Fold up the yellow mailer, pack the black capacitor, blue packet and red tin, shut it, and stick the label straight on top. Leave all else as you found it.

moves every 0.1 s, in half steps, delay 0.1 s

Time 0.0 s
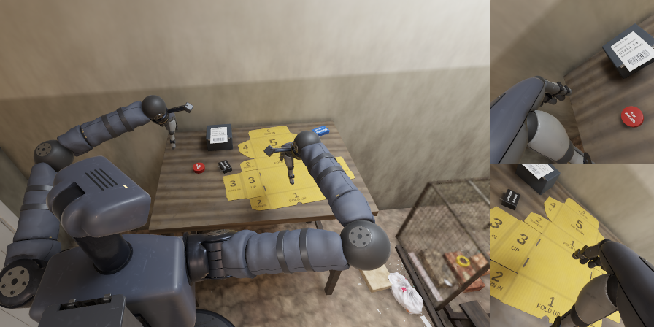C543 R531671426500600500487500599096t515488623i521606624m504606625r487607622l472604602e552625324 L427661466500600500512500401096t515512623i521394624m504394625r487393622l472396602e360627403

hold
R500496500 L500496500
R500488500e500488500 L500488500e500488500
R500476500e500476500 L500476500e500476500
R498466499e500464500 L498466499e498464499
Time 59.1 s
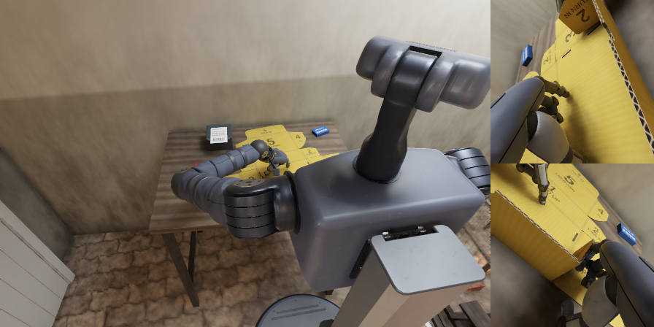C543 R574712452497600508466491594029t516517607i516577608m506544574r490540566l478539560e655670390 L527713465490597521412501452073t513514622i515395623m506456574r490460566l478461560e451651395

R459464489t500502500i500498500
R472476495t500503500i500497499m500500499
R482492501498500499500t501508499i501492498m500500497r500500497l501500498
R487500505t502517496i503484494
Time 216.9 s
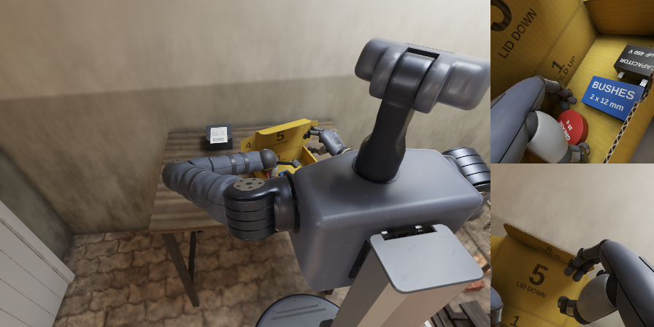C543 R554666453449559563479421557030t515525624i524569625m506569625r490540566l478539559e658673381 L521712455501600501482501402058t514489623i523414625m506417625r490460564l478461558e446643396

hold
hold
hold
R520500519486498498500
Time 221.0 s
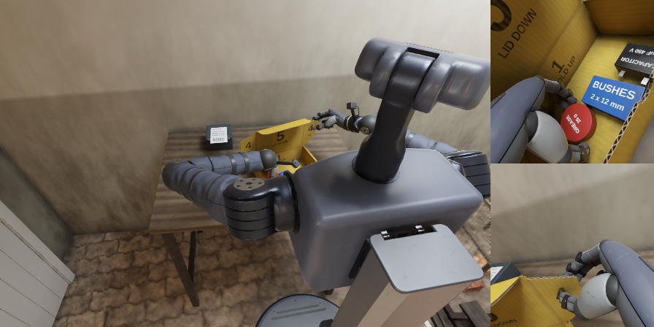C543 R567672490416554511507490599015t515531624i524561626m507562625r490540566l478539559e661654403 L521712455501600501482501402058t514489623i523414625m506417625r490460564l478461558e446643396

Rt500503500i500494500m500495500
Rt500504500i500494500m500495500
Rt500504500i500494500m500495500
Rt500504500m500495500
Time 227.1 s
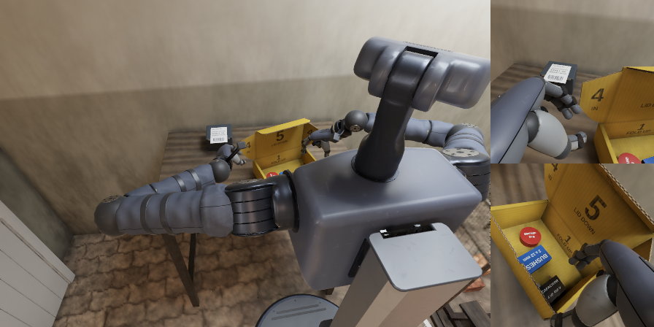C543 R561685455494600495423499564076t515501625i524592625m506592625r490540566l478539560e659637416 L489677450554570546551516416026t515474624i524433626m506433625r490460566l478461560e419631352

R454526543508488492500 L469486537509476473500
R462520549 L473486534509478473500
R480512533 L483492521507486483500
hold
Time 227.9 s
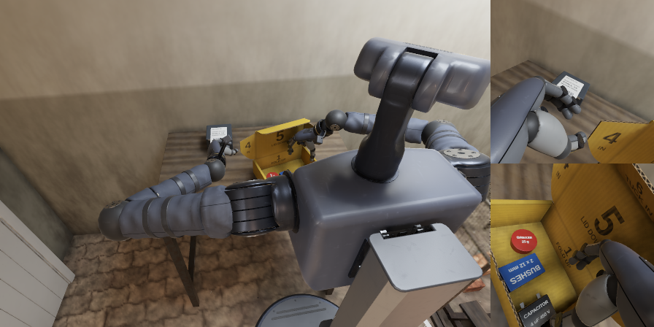C543 R551690464500600500417500556076t515501625i524592625m506592625r490540566l478539560e646639424 L481672459557553562569510428026t515474624i524433626m506433625r490460566l478461560e419635352

hold
R502500496
hold
hold
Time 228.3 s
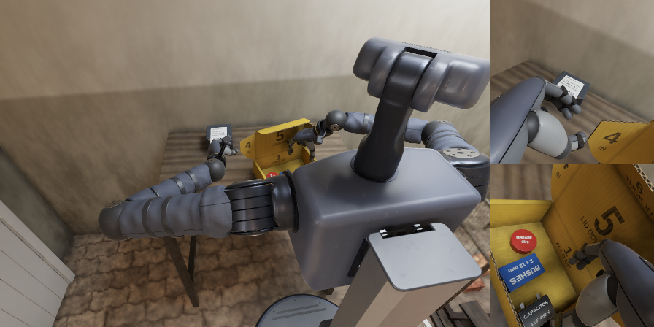C543 R551690464500600500417500556076t515501625i524592625m506592625r490540566l478539560e646639424 L481673459557553562569510428026t515474624i524433626m506433625r490460566l478461560e419635352

hold
R500512500494512493500t500503500i500496500m500496500 L509500504
R500524500489524489500i500495500m500495500 L518498508
R502532501487528486500t500503500i500495500m500495500 L527500509
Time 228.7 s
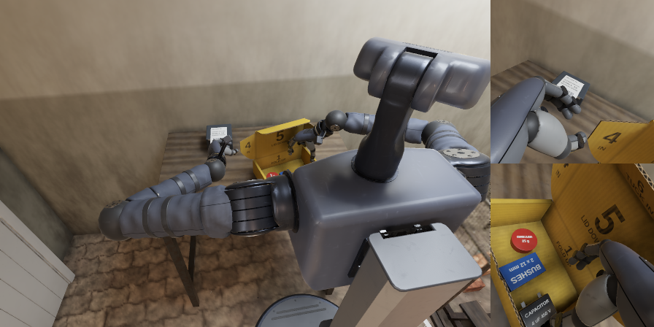C543 R551691464502600499419502559075t515501625i524591625m506592625r490540566l478539560e646639424 L482673459557553562569510428026t515474624i524433626m506433625r490460566l478461560e420636352

R501540503487526484500t500503500i500496500m500496500 L528500510e511514526
R499558502485518483500t500503500 L527500509500498500500e509510525
R499574502484508482500t500503500i500499500 L522498509t500499500i500501500e510512522
R500566500488500488500t499500500i500499500 L520500509
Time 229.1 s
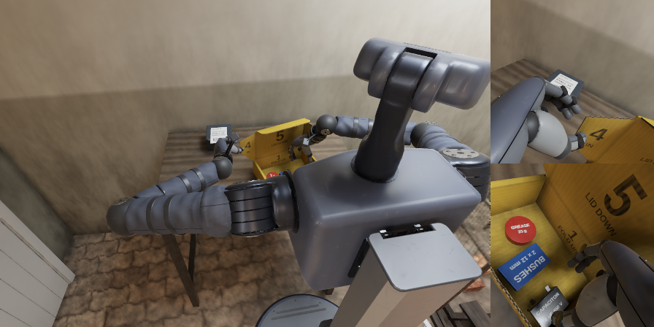C543 R552700464512598488432517571065t515505625i524585625m506586626r490540566l478539560e638642426 L488672461557553563570510429026t515474624i524433626m506433625r490460566l478461560e422639357

R500546500t500505500i500497500m500497499r500500499l501500499 L519502506m500501500
R500534500498500499500t500502500i501500500m500500499r501500500l501500500 L519500506
R503530499t500505500i500498500m500498500r500500499l500500499 L519498506
R504532495t501513500i500497500m500496500r500500497l500500498 L513500505
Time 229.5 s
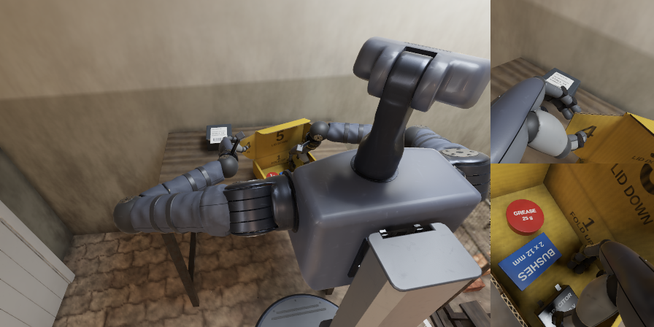C543 R551710464517597482433525570065t514503624i524582625m506584625r490540566l479539560e633645426 L492672462557553563570510429024t515473624i524434626m506434625r490460566l478461560e424642361

Rt501517500i500496500m500495500l501500497
Rt501507500i501504500m500503500r500500501l500500501
Rt502508501i501506501l500500502 Lt500495500i500505500m500504500
Rt502510500i501507501 Lm500505500
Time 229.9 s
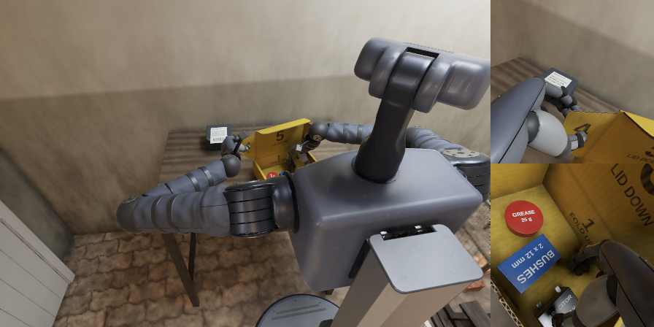C543 R551710464517597482433525570064t514502624i523581625m506581625r490540564l479539558e633646427 L493672463557553563570510429024t515473624i524434626m506434625r490460566l478461560e424642362

Rt502511500i501507501m500504501 Lt500495500i500506500m500505500
Rt503512500i501508501 Lt500495500i500506500m500505500
Rt503512500m500503501 Lt500495500i500506500m500505500
Rt503513500i501509500 Lt500495500i500506500m500505500
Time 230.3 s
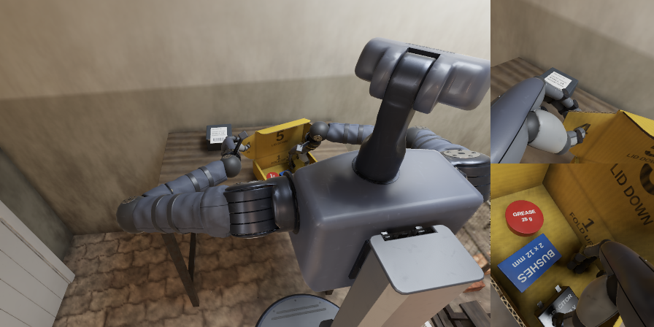C543 R551710464516597482433524570065t514503624i523582625m506584625r490540566l479539560e633646426 L493672462557553563570510429010t515466625i524442626m506440625r490460566l478461560e424642362

R506532496499500497500t503514501 Lt500495500i500506500m500506500
Rt503514501i502509500m501503501 Lt500495500i500506500m500500499
Rt503515501i502510500 Lt500495500
Rt504516500 L500504506t500492497i499505498m500504498r500500499
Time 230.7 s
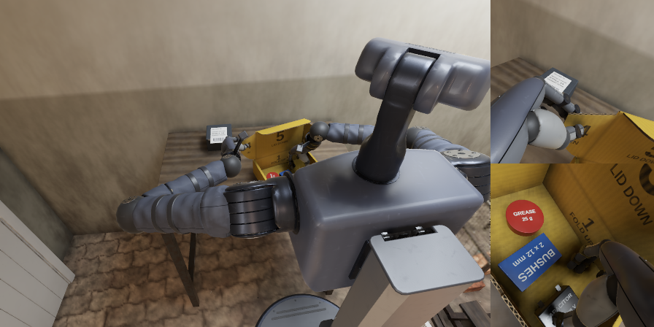C543 R551709464517597482433524570065t514504624i524583625m506585625r490540566l479539560e633646426 L493672462557553563570510429002t515462625i524446627m506444625r490460566l478461560e424642362

Ri501510500 Lt502484493i497509495m499509497r500500497l501500497
Rt504517500i501510500 Lt503478490i496512495m499512496
Ri501511500m500502501 Lm499510496r500500497
Rt504517500 Lr500500497l501500497
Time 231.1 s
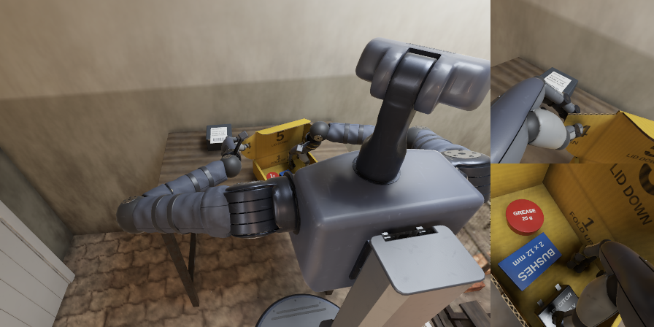C543 R551709464517597482433524570065t514505624i524584626m507586625r490540566l479539560e633646426 L494672462557553563570510429000t515460624i523448625m506446625r490460564l479461557e424642362

Rt504518499i501511499
L496506509r500500497
Rt504518499i501511499 L495508511r500500497l500500498
Rt504519499m499501501 L495508513
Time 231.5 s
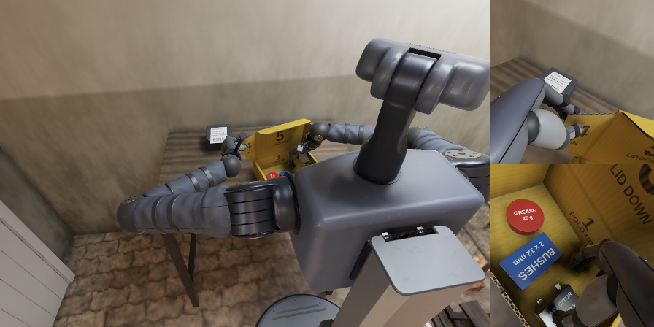C543 R551709464517597482433524570065t515506624i524585626m507587625r490540566l479539560e633645426 L494672462557553563570510429000t515461624i523448626m506446625r490460560l479461554e424642362

Ri501510499m499500501
Rt504519499 Lr500499498l500499498
Rt504519499
Rt504519499
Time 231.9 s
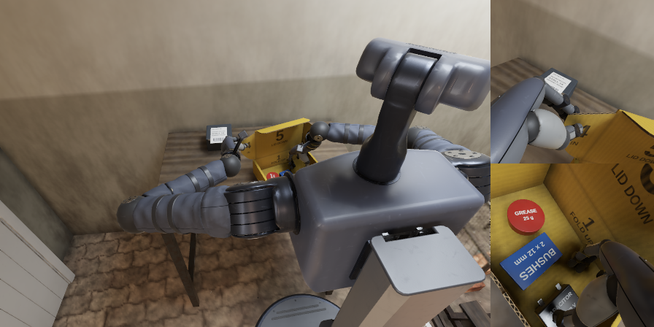C543 R551709464517597482433525570065t515507624i524588625m506586626r490540566l479539560e633645427 L493672463557553563569510429000t515461624i523448626m506446625r490460558l479460552e425642362

Rt504519499i501506500 L501508503498494499500m499509495r499499499l500499499
Rt504519499 L509508489499482497500
Ri501503500m500500499 L517510479501472498500
Ri501502500 L525510478501472498500r500498499l500499500
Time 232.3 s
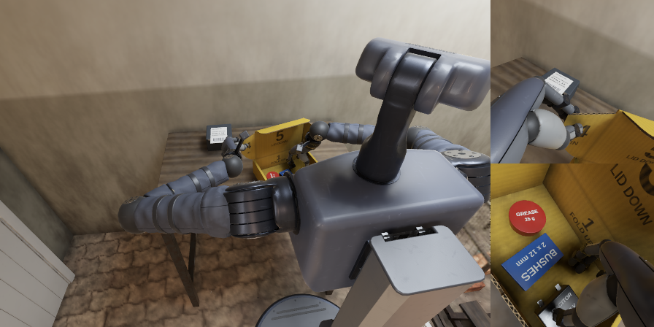C543 R551709464517597482433525570064t515508624i524590625m506586626r490540566l479539560e633645427 L494672461552553567575509435000t515460624i522448626m506446625r490459556l478459551e427647363

Ri500501500 L530508480499474497500e533542529
Ri501500500 L537508485499478497500
Ri500499500 L539506490499482497500t502489496i499506497m500506497
L535506493499488497500t500499500i500501500m500500501r500501500
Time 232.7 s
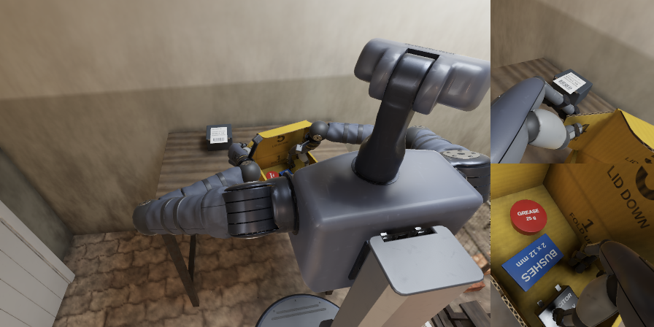C543 R551709464517597482433525570064t515508624i524590625m506586625r490540566l479539560e633645427 L498673456541552575585509448000t514460624i522448626m506446624r490457556l478458551e432653367

Ri500498501 L530506495501494498500t499502500i500500499m500497501
Ri500497501 L529506499501498498500t499503500i499499499m500495501
Ri500496501 L529504504t499500499i499502499m500498500
Ri500496501 L529504508t500501499i499501499m500498500
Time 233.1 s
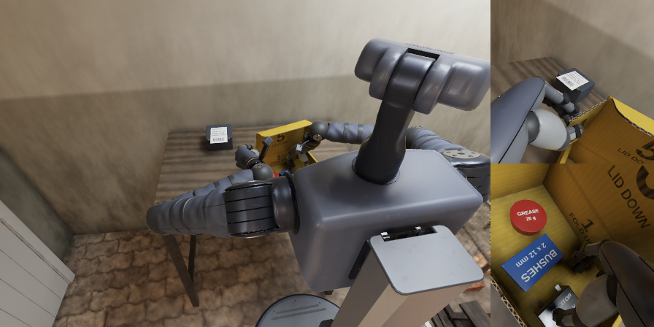C543 R551709464517597482433525570064t515508624i524589625m506586625r490540566l479539560e633645427 L504673454536551578588508454004t515463624i523443626m506444625r490458556l478458551e438659371

Ri500495500 L530504511497504501500t500507500i500492499m500492500r500501502l500501502
Ri500494500 L530504511497506501500t500513500i500486498m500489500r500501504l500501503
L529506512499508502500t499509500i501492498m500494500l500501504e509500515
Ri500498500 L527506513500510500500t500509500i501490498m500492500r500501506l500500503
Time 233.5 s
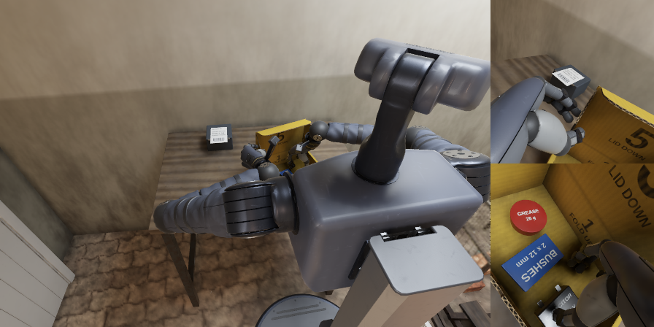C543 R551709464517597482433525570062t515508624i524585625m506586625r490540566l479539560e633645427 L508673454537551577588508452019t515470624i522434626m506437625r490459558l478459553e441661373

L526504515500508500500t500505500i501494498m500493500l501502505
L526502515t500505500i501495499r500500504l501502503
L522502516i501499500r500500502l501501503
L514502513i501502501m500498501r500500502
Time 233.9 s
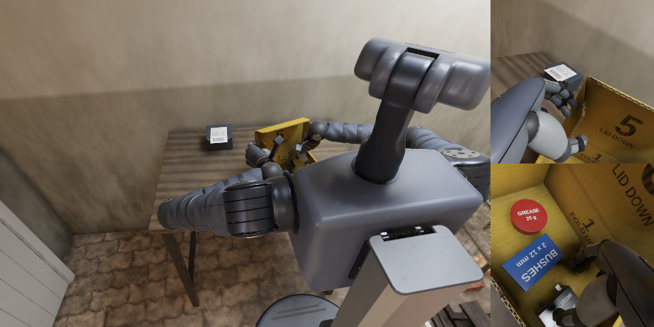C543 R551709464518597481434526570062t515508624i524584625m506586625r490540566l479539560e632645427 L513673456540551576586509449039t515478624i523421624m506428625r490460564l478461558e443662376

Ri500500501 L500502504498506499500i501504501
L478502495499514502500i501505500l500500501
L462502486499518502500t501497500i500501500m500501499
Rt503519499 L457502484499520502500t501501501i500504501m500499500
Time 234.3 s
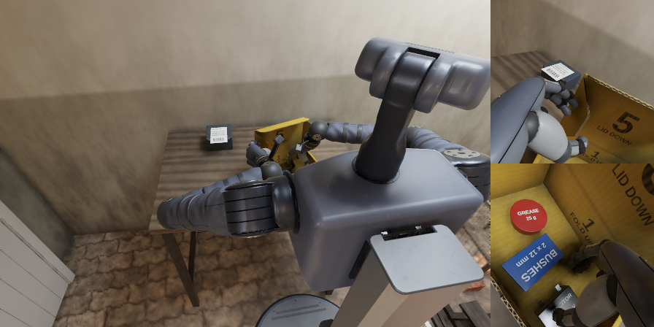C543 R551709464517597481433525570062t515508624i524584626m506586625r490540566l479539560e633645427 L511673455544552573582509444040t514480624i524423624m506426626r490460566l479461559e437658371

Ri500501500 L464502487499516502500t500501500e450454459
L482504497t500502500
L497504503
L501504507498502499500
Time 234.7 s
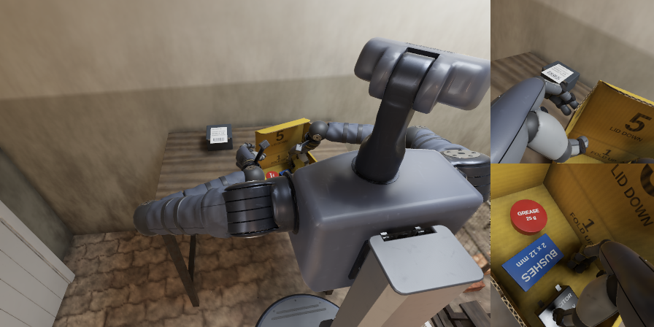C543 R551709464518597481433526570062t515508624i524584626m506586625r490540566l479539560e633645427 L506673452550552569577510437040t515480624i524426626m506426626r490460566l478461560e431652366

hold
Ri500501500 Li499500500
R508518497504500502500 L491502505499504502500t500499500i499501500m500501500
R508486497508500508500i500502500 L474502504499512502500i500501500
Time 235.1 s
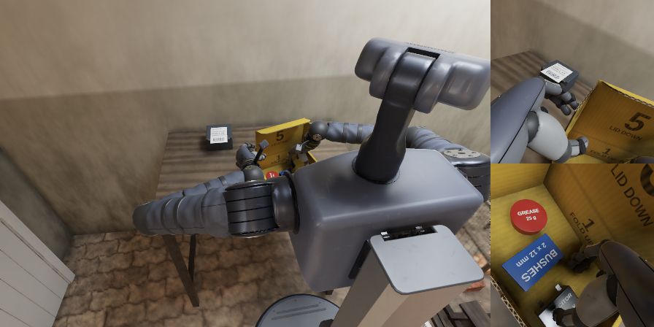C543 R551709464518597481433526570061t515509624i524585626m506586625r490540566l479539560e633645427 L506673452551552568576509436040t515481624i524426626m506426626r490460566l478461560e430651365

R506446496512498512500t503518499i500499500m500499500 L462502502499520502500t500498500i500502500m500502500
R505408493517496516500t501505500e550466495 L461500501499526502500t500494499i500504499m500503499r500500499l500500499
R510400481516490518500t498494501i500496500m500495501e559462490 L468496499499526502500t500499500i500502500m500501500r500500501l501500500
R523424462515478517500t497490501i500496500e568472477 L477496503498526504500i500499500
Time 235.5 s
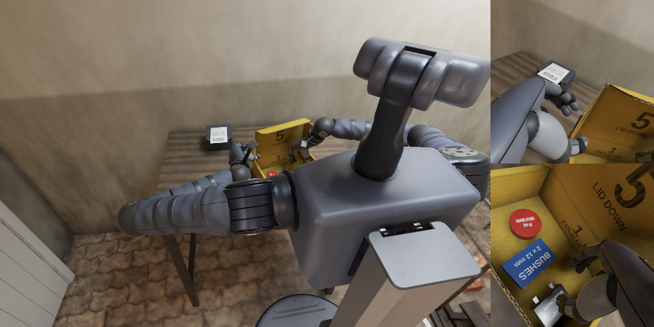C543 R552699464512599488431516571044t518526624i524585626m506585625r490540566l479539560e639642426 L500674452558554561567510427035t515478624i523428625m506428625r490460566l478461559e424643359

R541448459507474518500t498499500i500489500m500489500e580476464 L487498510497526503500i500499500r500500501
R562458476497482523500t499501500i500500499m500499500 L492500514497526501500i500499500
R572462498487496527500t500510499i500498500m500498499r500500499l500500499 L496498516499526502500
R574470516479508528500t499502500i500495500m500495500r500500501l501500500 L496498516499526502500
